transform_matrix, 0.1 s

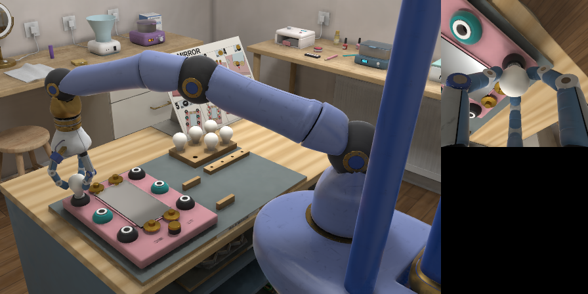R 603 304 99, 0 0 -100, 98 19 0, 39, tips 0 -28 146, 23 15 146, -22 15 146. Base. Camera -315 753 696, 61 -64 -46, -72 -69 1
matrix: -0.186 0.983 -0.001 0.603 0.983 0.186 0.002 0.304 0.002 -0.001 -1.000 0.099; gripper: 0.039; thumb: 0.000 -0.028 0.146; index: 0.023 0.015 0.146; middle: -0.022 0.015 0.146
base: 0.000 0.000 0.000

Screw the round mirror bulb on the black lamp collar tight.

matrix: 0.305 0.952 -0.001 0.601 0.952 -0.305 -0.002 0.303 -0.003 0.000 -1.000 0.099; gripper: 0.024; thumb: 0.000 -0.015 0.142; index: 0.008 0.003 0.139; middle: -0.007 0.002 0.139
